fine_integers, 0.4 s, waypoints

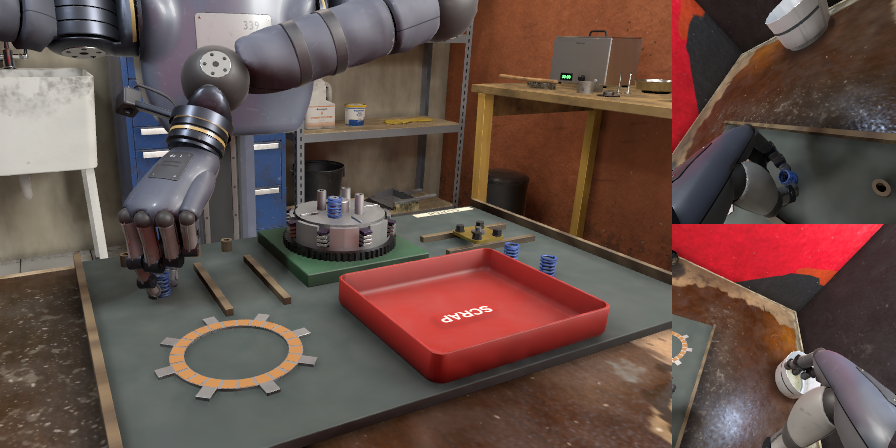R 461 -346 297, 0 0 -100, 92 -39 0, 96, tips 15 -12 123, 21 106 124, 4 106 125, -13 107 122, -28 104 102. L 494 -180 26, 0 0 -100, -75 66 0, 6, tips 15 -32 124, 16 -60 125, 6 -45 62, -10 -43 56, -22 -42 51. Camera 1061 -232 268, -87 38 -31, 40 92 2
46112,-34569,29663,26150,17405,7,9600,1496,-1203,12307,2111,10565,12424,396,10633,12533,-1254,10668,12163,-2814,10435,10223,49413,-17999,2639,12915,-28633,0,580,1503,-3165,12437,1560,-5965,12537,647,-4524,6227,-1044,-4273,5567,-2191,-4196,5054

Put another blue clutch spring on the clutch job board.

46110,-34549,29681,26145,17409,19,9600,1492,-1201,12307,2112,10562,12425,393,10631,12533,-1256,10666,12164,-2816,10434,10224,49412,-17996,2635,12915,-28634,2,1349,1493,-2570,12458,1461,-6616,12562,645,-4526,6325,-1055,-4235,5659,-2145,-4197,5040
